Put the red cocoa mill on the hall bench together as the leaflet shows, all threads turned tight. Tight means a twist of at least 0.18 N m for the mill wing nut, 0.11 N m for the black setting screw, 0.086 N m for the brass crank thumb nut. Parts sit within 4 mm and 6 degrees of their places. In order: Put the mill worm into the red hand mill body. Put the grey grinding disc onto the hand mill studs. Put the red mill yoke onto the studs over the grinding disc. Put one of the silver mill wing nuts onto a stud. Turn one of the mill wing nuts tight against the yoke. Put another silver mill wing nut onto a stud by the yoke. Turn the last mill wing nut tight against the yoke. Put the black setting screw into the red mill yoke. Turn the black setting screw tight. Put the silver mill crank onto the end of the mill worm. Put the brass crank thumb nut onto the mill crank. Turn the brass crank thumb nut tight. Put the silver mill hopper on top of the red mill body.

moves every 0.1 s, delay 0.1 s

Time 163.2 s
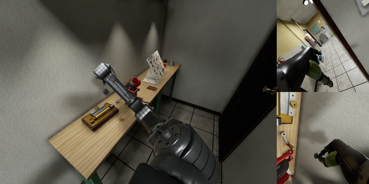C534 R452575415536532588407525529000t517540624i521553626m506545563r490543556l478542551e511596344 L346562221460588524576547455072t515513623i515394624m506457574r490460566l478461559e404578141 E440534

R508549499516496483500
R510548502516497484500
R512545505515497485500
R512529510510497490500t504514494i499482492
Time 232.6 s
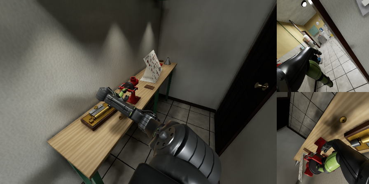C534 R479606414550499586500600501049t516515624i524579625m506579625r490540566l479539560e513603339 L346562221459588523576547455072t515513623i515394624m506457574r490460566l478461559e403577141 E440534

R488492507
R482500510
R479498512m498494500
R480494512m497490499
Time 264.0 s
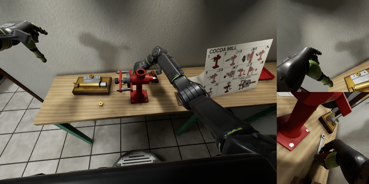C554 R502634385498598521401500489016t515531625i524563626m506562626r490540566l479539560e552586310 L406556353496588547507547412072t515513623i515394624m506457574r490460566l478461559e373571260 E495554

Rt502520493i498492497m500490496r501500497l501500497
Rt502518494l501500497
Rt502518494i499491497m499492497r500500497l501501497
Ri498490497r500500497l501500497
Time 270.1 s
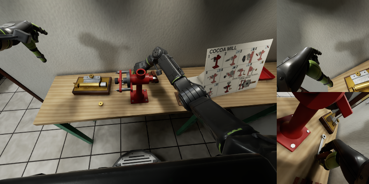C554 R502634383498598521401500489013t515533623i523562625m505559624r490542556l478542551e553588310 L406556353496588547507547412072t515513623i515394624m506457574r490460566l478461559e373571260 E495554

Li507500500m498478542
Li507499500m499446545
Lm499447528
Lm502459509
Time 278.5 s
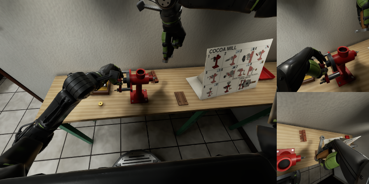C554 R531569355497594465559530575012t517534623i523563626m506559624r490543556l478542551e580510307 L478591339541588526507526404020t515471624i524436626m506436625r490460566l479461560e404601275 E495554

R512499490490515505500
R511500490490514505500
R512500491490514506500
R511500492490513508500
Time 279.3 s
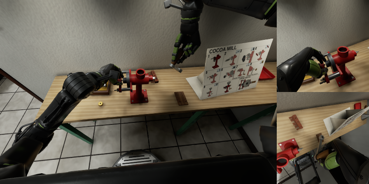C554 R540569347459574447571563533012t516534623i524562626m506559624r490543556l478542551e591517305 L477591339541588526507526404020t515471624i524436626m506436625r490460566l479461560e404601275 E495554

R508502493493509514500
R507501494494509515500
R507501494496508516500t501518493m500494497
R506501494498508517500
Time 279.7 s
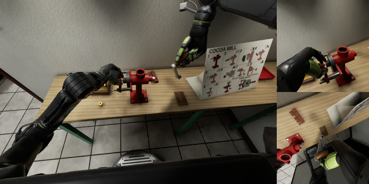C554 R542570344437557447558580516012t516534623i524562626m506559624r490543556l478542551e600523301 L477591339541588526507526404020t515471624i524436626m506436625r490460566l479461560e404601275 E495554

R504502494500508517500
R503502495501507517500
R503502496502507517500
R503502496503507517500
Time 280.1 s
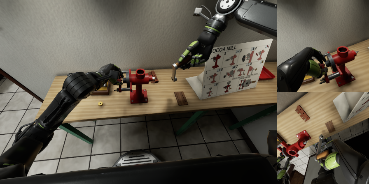C554 R544571343419537455537592509012t516533623i524562625m506559624r490543556l478542551e610531294 L477591339540588526507526404020t515471624i524436626m506436625r490460566l479461560e403601275 E495554

R502501496503507517500
R500501496503507517500e515512482
R498502496503507517500
R494502495502506515500
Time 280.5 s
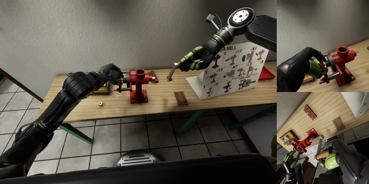C554 R545571342408516465513598511012t516533623i524562625m506558624r490543556l478542551e617537285 L477591339540588526507526404020t515471624i524436626m506436625r490460566l479461560e403601275 E495554

R487500495501504510500
R483499497
R488499498500501501500
hold
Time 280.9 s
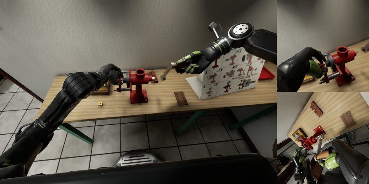C554 R540572341404502472498599513012t516533623i524562625m506558623r490543556l478542551e620541282 L477591339540588526507526404020t515471624i524436626m506436625r490460566l479461560e403601275 E495554

hold
hold
hold
hold
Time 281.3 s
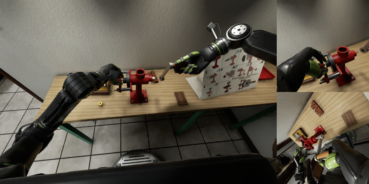C554 R539572341404502472498599513012t516533623i524562625m506558623r490543556l478542551e620541282 L477591339540588526507526404020t515471624i524436626m506436625r490460566l479461560e403601275 E495554

R497499499
hold
hold
R499499499501500500500
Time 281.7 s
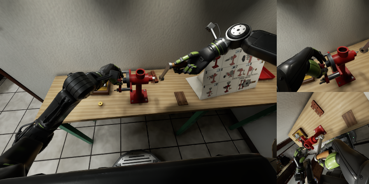C554 R539572341404502472498599513012t516533623i524562625m506558623r490543556l478542551e620541282 L477591339540588526507526404020t515471624i524436626m506436625r490460566l479461560e404601275 E495554

hold
hold
L499500499
L500501500
L500503500
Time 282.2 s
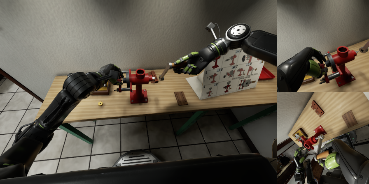C554 R539572341404502472498599513012t516533623i524562625m506558623r490543556l478542551e620541282 L477592339540588526507526404020t515471624i524436626m506436625r490460566l479461560e403601275 E495554

L501504500501501500500
L502503500
L503501499
L505499499
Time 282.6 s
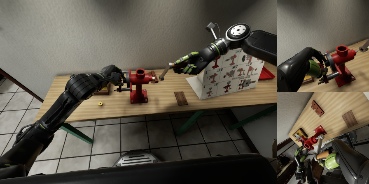C554 R539572341404502472498599513012t516533623i524562625m506558623r490543556l478542551e620541282 L478593340541587527506526404020t515471624i524436626m506436625r490460566l479461560e404602274 E495554

L505499499
L505499499
L505499499e503498505
L506499499
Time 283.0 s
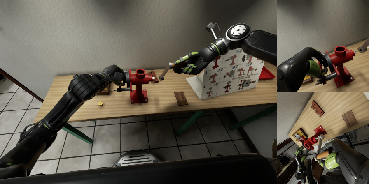C554 R539572341404502472498599513012t516533623i524562625m506558623r490543556l478542551e620541282 L480593340540588527507526404020t515471624i523437625m506436625r490460566l479461560e406603276 E495554

L499499499500500500500
Rm500495498 L499499498i502498500
Li501498500
hold
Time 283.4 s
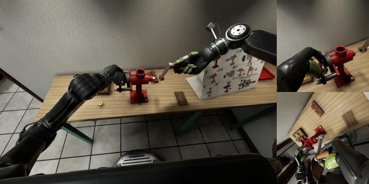C554 R539572341404502472498599513012t516533623i524562625m506558624r490543556l478542551e620541282 L480593340540588527507526404020t515471624i523436625m506436625r490460566l479461560e405602276 E495554

hold
hold
L501499498500501499500
L503499498
L505499499
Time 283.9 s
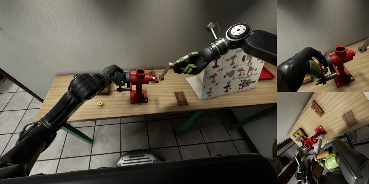C554 R539572341404502472498599513012t516533623i524562625m506559624r490543556l478542551e620541282 L480593340540588527507526404020t515471624i523436625m506436625r490460566l479461560e405602276 E495554

L506499499500502499500i501499501
L508499498
L500499499500500500500i502498501
L500499498
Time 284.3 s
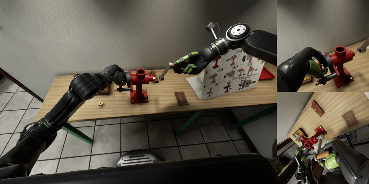C554 R539572341404502472498599514012t516533623i524562625m506559624r490543556l478542551e621541282 L481593340541587527507526404019t515471624i522437625m506436625r490460566l479461560e407602276 E495554

Li502498501
hold
hold
Li502497500
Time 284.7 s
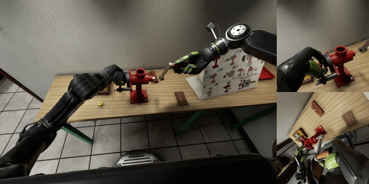C554 R539572341404502472498599513012t516533623i524562625m506559624r490543556l478542551e620541282 L480593340540588527507526404020t515471624i524436626m506436625r490460566l479461560e406602276 E495554

R499499499500501500500
R495500501499506498500 L502499498500502500500
R491501502498509496500 L502499498
R493500500498506497500
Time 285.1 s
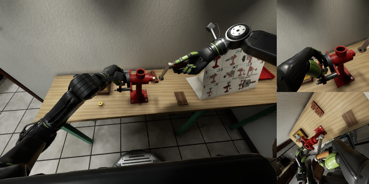C554 R537572342403504477501599512012t516533623i524562625m506559624r490543556l478542551e621541282 L480593340540588526506526404020t515471624i524435625m506436625r490460566l479461560e405602276 E495554

hold
Li501499500
hold
Li500499501
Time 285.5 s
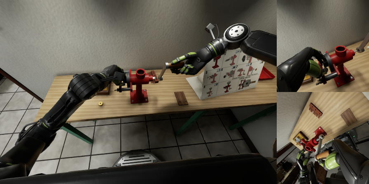C554 R536573342402505481503599511012t516533623i524562625m506559624r490543556l478542551e621540282 L480593340540588526506526404020t515471624i524435625m506436625r490460566l479461560e405602276 E495554

hold
hold
R501499499
hold
hold
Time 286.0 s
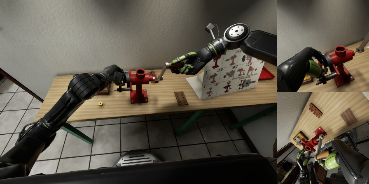C554 R536573343402505481503599511012t516533623i524562625m506559624r490543556l478542551e621541282 L480593340540588526506526404020t515471624i523436626m506436625r490460566l479461560e405602276 E495554

R499498499500501500500
R495499498500502500500 Li501499500
R491499497500503501500
R490499497
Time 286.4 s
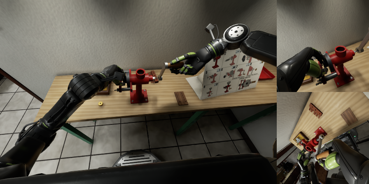C554 R535573342402505483503599511012t516533623i524562625m506559624r490543556l478542551e621540282 L480593340540588526506526404020t515471624i523436626m506436625r490460566l479461560e405602276 E495554

R491498498
R493497501496500499500
R496496505492500499500 L502499499
R497496507491500499500
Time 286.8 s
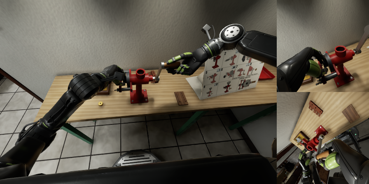C554 R531572343401504484503600506012t516533623i524562625m506559624r490543556l478542551e620540283 L480593340540588526506526404020t515471624i523436625m506436625r490460566l479461560e405602276 E495554

R498498507492500499500
R498499505495500500500
R498500503497500500500
R499499500500500500500 Li501498500
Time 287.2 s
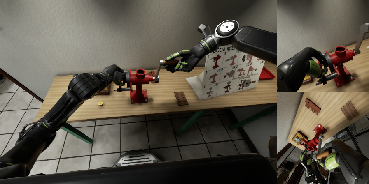C554 R531572346401503483504600496012t516533623i524562625m506559624r490543556l478542551e616539288 L480593340540588526506526404020t515471624i523436625m506436625r490460566l479461560e406602276 E495554

R499498497502500500500
R499497494505500501500
R499497491507500501500
R500500490509500501500 Li502498501
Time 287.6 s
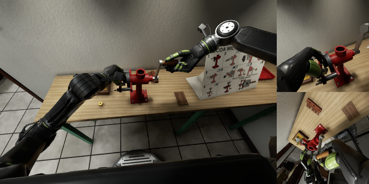C554 R530572344401504483504600501012t516533623i524562625m506559624r490543556l478542551e618540286 L480593340540588526506526404020t515471624i523436625m506436625r490460566l479461560e406602276 E495554

R500502490510500501500
R500504489510500501500 Li502498501
R500504489510500501500
R500504490510500501500
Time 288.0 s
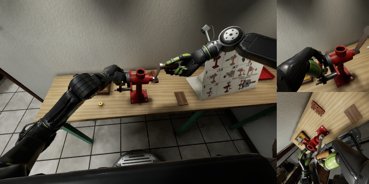C554 R530573341401505484503599515012t516533623i524561625m506558623r490543556l478542551e620541282 L480593340540588526506526404020t515471624i524436625m506436625r490460566l479461560e406602276 E495554

R499502491508500501500
R499501493506500500500
R499499495 Li501497500
R499499497
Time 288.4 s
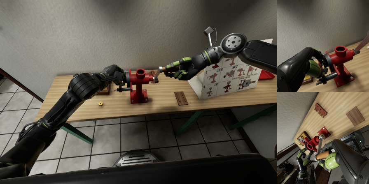C554 R529575338401506484502597525012t515532623i524561625m506558623r490543556l478542551e623542278 L480593340540588526506526404020t515471624i524436625m506436625r490460566l479461560e406602276 E495554

R498499500498500500500
R499498504495500500500e496494507 Li501497501
R499497507493500500500
R499496508492500499500
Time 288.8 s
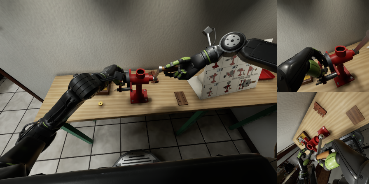C554 R529574339401505484502598520012t515533623i524561625m506558623r490543556l478542551e622541279 L480593340540588526506526404020t515471624i524435625m506436625r490460566l479461560e406602276 E495554

R499495508491500499500
R500496506
Li501498501
R500498498500500500500
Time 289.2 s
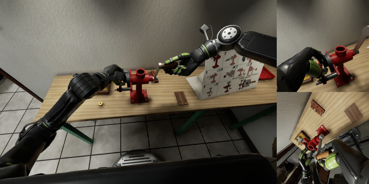C554 R529573342401505484503599511012t515532623i524561625m506558623r490543556l478542551e619540284 L480593340540588526506526404020t515471624i524436625m506436625r490460566l479461560e406602276 E495554

R500498498
hold
R500499499t503519494m500496499
hold
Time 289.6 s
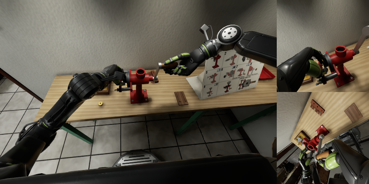C554 R529573342401505484503599511012t515533623i524561625m506558623r490543556l478542551e619540284 L480593340540588526506526404020t515471624i524436626m506436625r490460566l479461560e406602276 E495554

R501499498
R501500498500501501500
R500499497
hold
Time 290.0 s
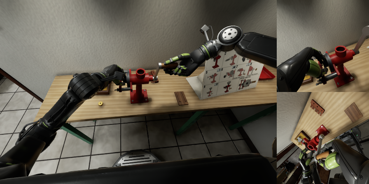C554 R529573342401504485502599510012t516532624i524561625m506558624r490543556l478542551e620540283 L480593340540588526506526404020t515471624i524435626m506436625r490460566l479461560e406602276 E495554

R499499498
R499500499
R499501500
R499501500
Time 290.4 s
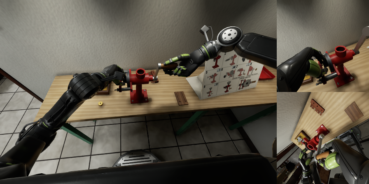C554 R528573341401504485502599511012t515532624i524561625m506558624r490543556l478542551e620540283 L480593340540588526506526404020t515471624i524435626m506436625r490460566l479461560e406602276 E495554

R499500500
R499498500t503521492
R499498500 Li501499500
R498498499
hold
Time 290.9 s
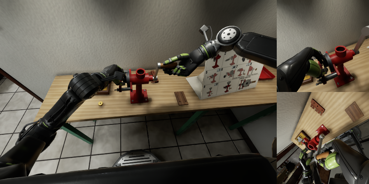C554 R528573342401504485502599510012t516532624i524561625m506558624r490543556l478542551e619540284 L480593340540588526506526404020t515471624i524436625m506436625r490460566l479461560e406602276 E495554

R499500500
R499501500
R499501499
R499500498 Li501499501
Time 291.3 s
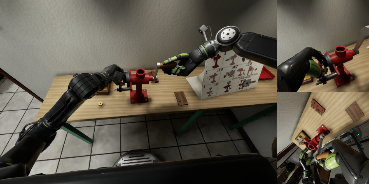C554 R527573342401504485502599511012t515531624i523560625m506557624r490543556l478542551e619540284 L480593340540588526506526404020t515471624i524435625m506436625r490460566l479461560e406602277 E495554

R499499498
R499498498
R499498498
R499499498
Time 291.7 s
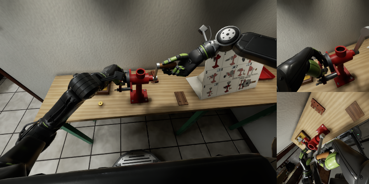C554 R527573341401504485502599510012t515532624i523560625m506557624r490543556l478542551e619540284 L480593340540588526506526404020t515471624i524436626m506436625r490460566l479461560e406602276 E495554

R499500498
R499501499 Li501498500
R499501500
Li501498500
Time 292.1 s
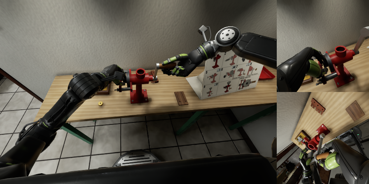C554 R527573341401504485502599511012t515531624i523560625m506557624r490543556l478542551e619540284 L480593340540588526506526404020t515471624i524436626m506436625r490460566l479461560e406602277 E495554

R500499500
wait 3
Ri498485494
R501500499500499501500
R505501500500498505500
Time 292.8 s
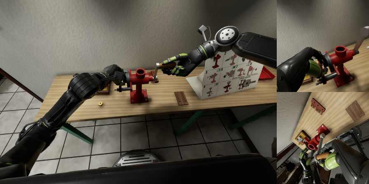C554 R527573341401504484502599510012t515531624i524560625m506557624r490543556l478542551e619540284 L480593340540588526506526404020t515471624i524436625m506436625r490460566l479461560e406602277 E495554

R508502501500497508500
R506500500500498506500
R501499499 Li501497501
R498499498
